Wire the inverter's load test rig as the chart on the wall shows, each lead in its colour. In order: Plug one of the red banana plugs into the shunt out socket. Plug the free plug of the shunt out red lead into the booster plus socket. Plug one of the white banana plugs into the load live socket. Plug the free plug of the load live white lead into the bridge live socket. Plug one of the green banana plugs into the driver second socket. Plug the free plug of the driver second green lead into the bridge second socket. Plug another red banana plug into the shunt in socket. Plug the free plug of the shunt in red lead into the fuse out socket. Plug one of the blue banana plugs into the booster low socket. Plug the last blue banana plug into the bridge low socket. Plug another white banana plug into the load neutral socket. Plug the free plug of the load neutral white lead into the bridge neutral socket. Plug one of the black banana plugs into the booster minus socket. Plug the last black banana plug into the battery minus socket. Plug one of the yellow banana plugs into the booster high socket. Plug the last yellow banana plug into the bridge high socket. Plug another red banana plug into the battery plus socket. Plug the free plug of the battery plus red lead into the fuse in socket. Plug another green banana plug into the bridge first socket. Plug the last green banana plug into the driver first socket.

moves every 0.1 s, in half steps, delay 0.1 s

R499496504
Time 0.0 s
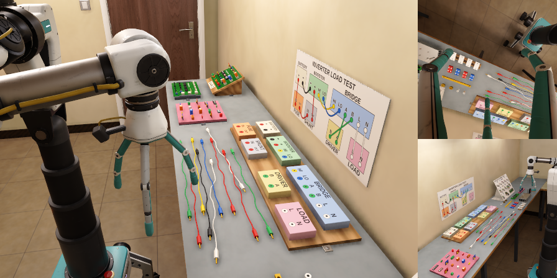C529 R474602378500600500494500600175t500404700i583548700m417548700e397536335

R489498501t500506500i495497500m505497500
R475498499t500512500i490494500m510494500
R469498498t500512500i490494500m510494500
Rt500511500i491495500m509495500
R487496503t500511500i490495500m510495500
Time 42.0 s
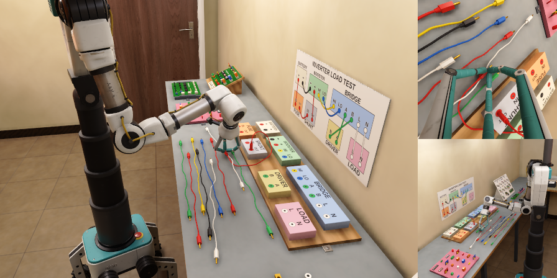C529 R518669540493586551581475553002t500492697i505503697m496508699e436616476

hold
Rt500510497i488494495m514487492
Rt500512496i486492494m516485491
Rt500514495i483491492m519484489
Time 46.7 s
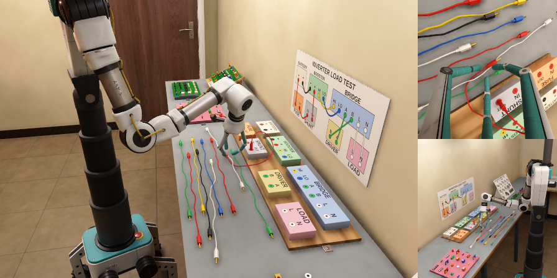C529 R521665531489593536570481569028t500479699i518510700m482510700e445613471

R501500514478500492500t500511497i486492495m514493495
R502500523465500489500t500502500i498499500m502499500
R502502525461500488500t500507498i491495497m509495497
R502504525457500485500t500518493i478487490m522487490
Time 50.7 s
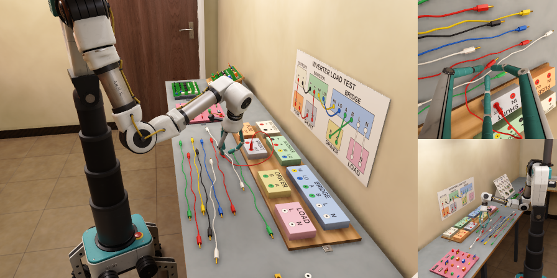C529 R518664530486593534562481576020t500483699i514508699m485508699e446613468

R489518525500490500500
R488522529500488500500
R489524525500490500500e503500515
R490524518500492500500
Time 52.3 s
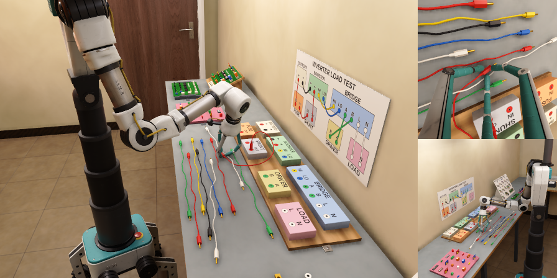C529 R516671537484593533556481580020t500484699i515508699m486508699e446613472

hold
hold
R493508505
Rt500499501m500501502
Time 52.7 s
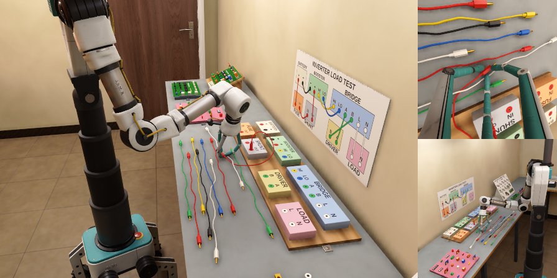C529 R516671537484593533556481580020t500484699i514508700m486508699e446613472

R492510506m500502502
hold
Ri500501500m499502501
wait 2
R492488504m499503501
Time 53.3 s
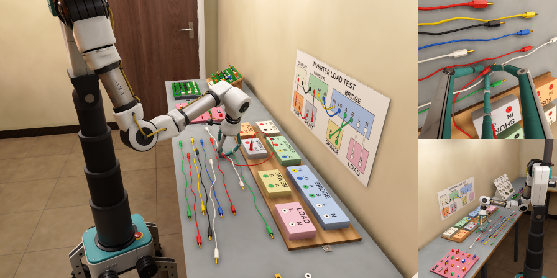C529 R516671537484593533556481580019t500484700i514508700m486508700e446613472

R494466501
R501446493502496501500m498503501
R508438481m499500500e527488473
R513458472500496500500t500501499m500498499e533484457
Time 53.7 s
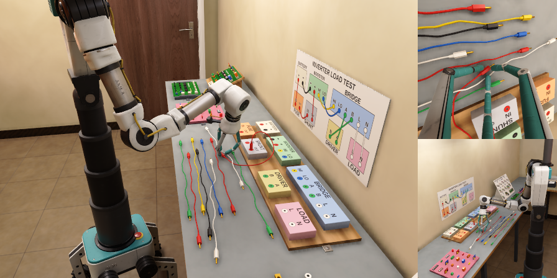C529 R516668537483593533556481581022t500483700i514509700m485510701e446613472

R516484469500496500500e530484455
R514502470
R512508476
R506506487
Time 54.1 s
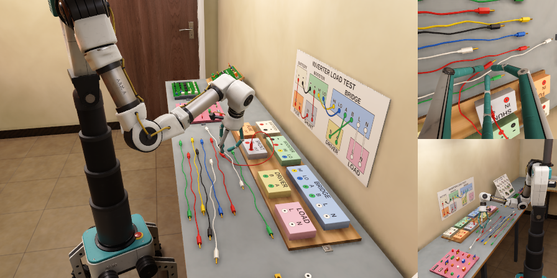C529 R518663533482593533554481582020t500484699i514509700m485508700e450611466

hold
R498500499
hold
hold
hold
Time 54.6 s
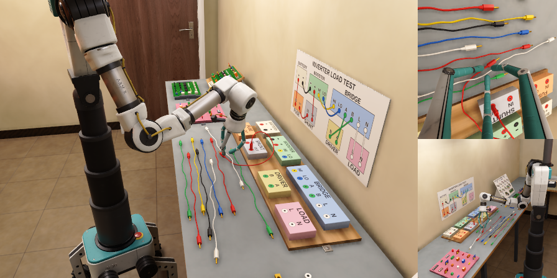C529 R519664531482593533554481582020t500484699i514509700m485508700e451610465

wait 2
R498500509490500494500
R497502516481500489500
R498504524469500484500
R497506526463500482500
R498508524460502479500
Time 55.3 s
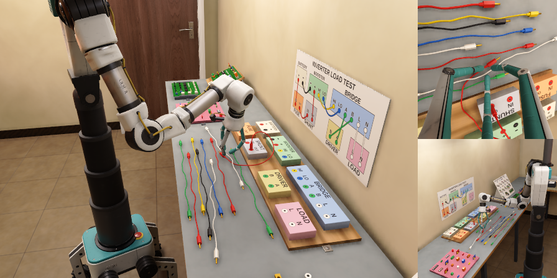C529 R519665532486596526553485583020t500484699i514509700m485508700e452610467

R498510522461502478500
R497512519469502482500
R498514514477500486500
R499516510
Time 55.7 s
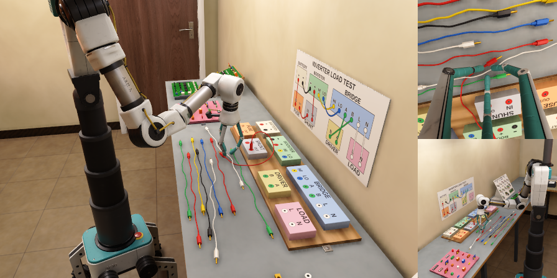C529 R520667534496600506553497585020t500484699i514509700m485508700e454610472

R499516504
R499512502
R497508500498500499500
R494504501
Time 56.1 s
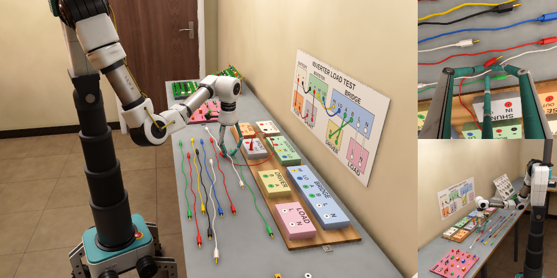C529 R521670535500600500553500585020t500484699i514509700m485508700e454610474

R493500499
R491498498
R490498497
R490498497
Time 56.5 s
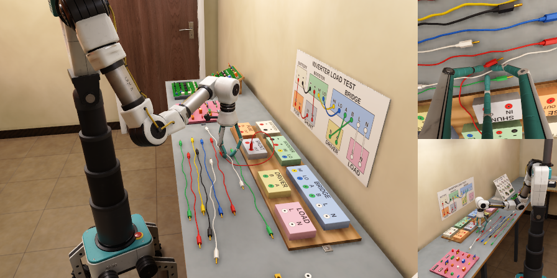C529 R520671535500600500553500585020t500484699i514509700m485508700e454611473

R490498497
hold
hold
hold
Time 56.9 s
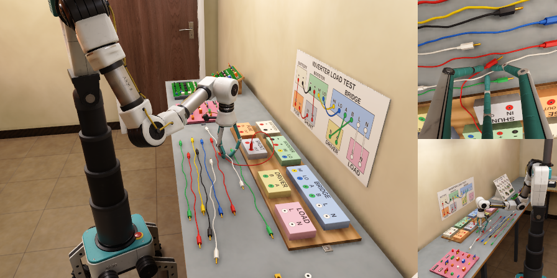C529 R519671534500600500553500585020t500484699i514509700m485508700e453611473

hold
R499494502
R498480499502500501500
R500466497507500504500
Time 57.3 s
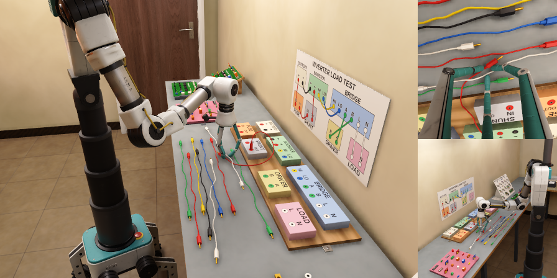C529 R519671534500600500553500585020t500484699i514509700m485508700e453611472

R501460493521498512500
R501462490536496519500
R502466486546496526500
R501470483551494527500e503492456
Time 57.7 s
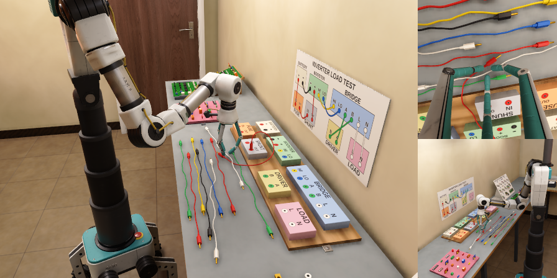C529 R519666534495600508553496585020t500484699i514509700m485508700e453611471

R501484480542496522500e507488451
R499496479527498515500e507486451
R497508482e504490464
R496512486
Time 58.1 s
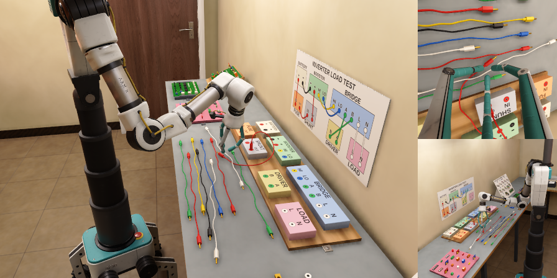C529 R518663532483594530552483584020t500484699i514509700m485508700e453609464

hold
R495504496
hold
hold
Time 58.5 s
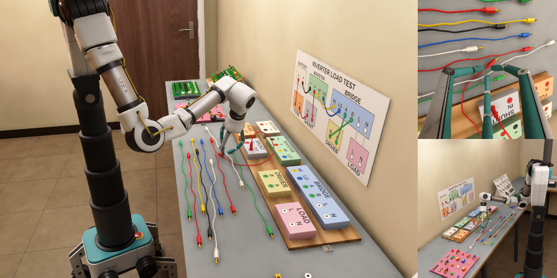C529 R518664531481593532552482583020t500484699i514509700m485508700e453609461

hold
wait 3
R492502509500496500500
R489508517501494498500
R485514527501490498500
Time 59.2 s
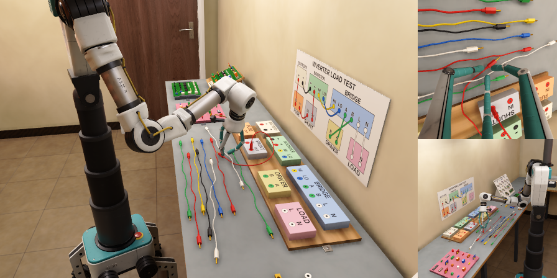C529 R518665531481593532552482584020t500484699i514509700m485508700e453609461

R483518530501488498500
R485520527
R486522520502494501500
R490520512502496501500
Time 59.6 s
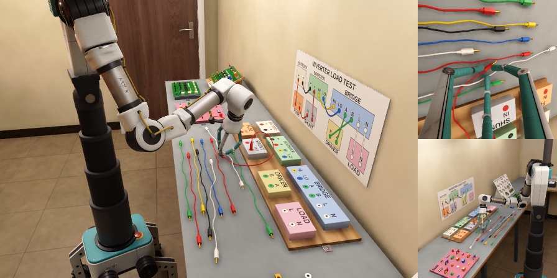C529 R516667534480593531547481586020t500484699i514509700m485508700e453609463

R495516506
R497514503
R497512503
R494508508i500499500
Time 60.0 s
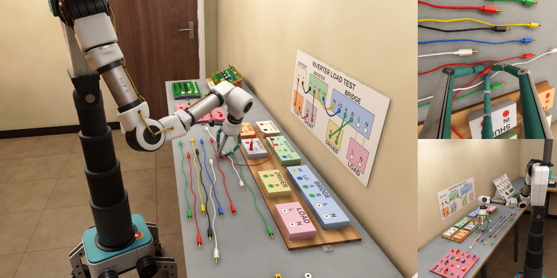C529 R515671536479592532546481587020t500484699i515509700m486508699e453609464

R488506511
hold
R489504509t500499501
hold
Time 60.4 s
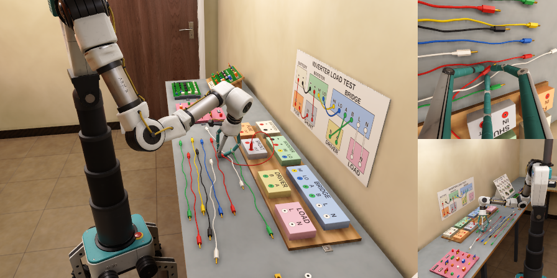C529 R515671537479592532546481587018t500484699i513507699m486508699e453609464

Ri502501501m499501501
Rt500498501
Ri503501501
hold
R495506503i503502501
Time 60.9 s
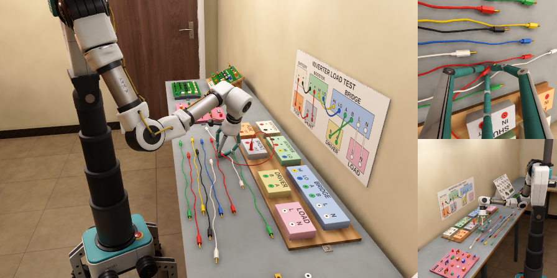C529 R514671537479592532546481587018t500484699i513508699m486508699e453610464

R495508503t500497501
R493508505
R492508506i499500500
hold
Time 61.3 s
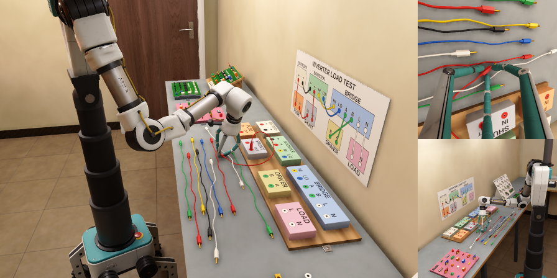C529 R514671537479593532546481587020t500484699i516509700m486508699e453610464

R492508506500500500500t500497501m498502501
Ri499499500
hold
hold
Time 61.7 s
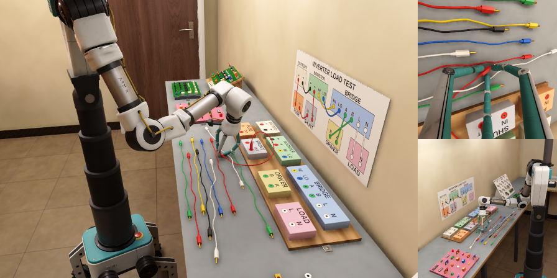C529 R514671537479593531546481587020t500484699i515509700m486508699e453610465

R492508506t500496502m497502501
R491508508
hold
hold
hold
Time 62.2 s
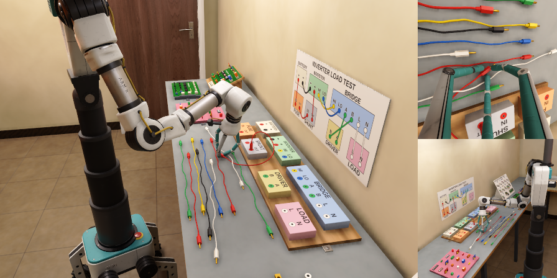C529 R514671538479593531546481587020t500484699i514508700m486508699e453610465

R488502508490498494500
R488498511479496485500
R486492514468492479500
R487488513466492475500
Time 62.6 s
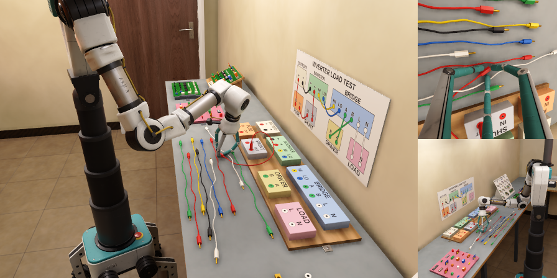C529 R514671538481594527545483588021t500484700i514508700m485509700e453610465

R489490509474494481500m499500500
Rt500501500m501499500
R497496500t500503499
R503498497
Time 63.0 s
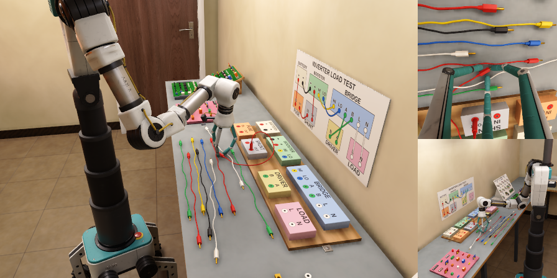C529 R513670539491599513540492591024t500480701i514508700m484510700e453610468

R504498493t500502499
R505498491m501499499
R506498490
R505498491
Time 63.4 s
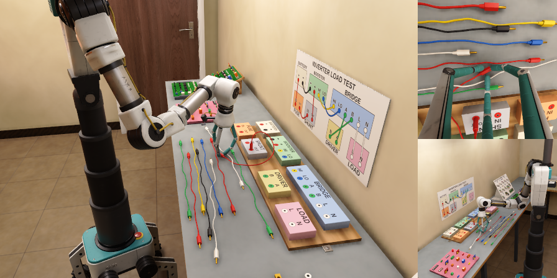C529 R514670538491599511540493591021t500483700i514508700m485509700e454610467

hold
hold
hold
hold
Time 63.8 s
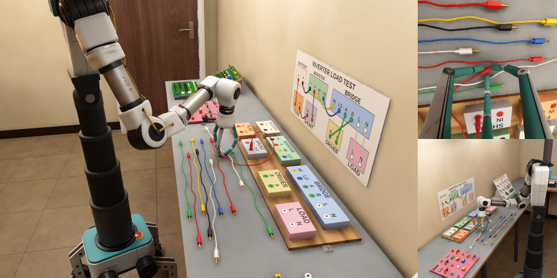C529 R515670537491599512540493591020t500483700i514508700m486508699e454609467

R500476497502500501500t500498500i502501500m498502501
R504458493506500505500t500497500
R513448482517500511500m498502500
R520454470523500516500i501501500e522482464
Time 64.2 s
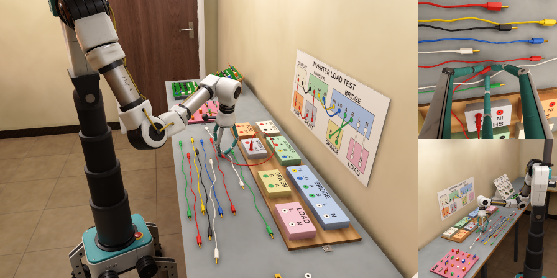C529 R515668536491599512540492591023t500482700i516509700m485509700e454609466

R524472465523500516500e528476451
R524492465518500513500e526478454
R519504471
R514508480
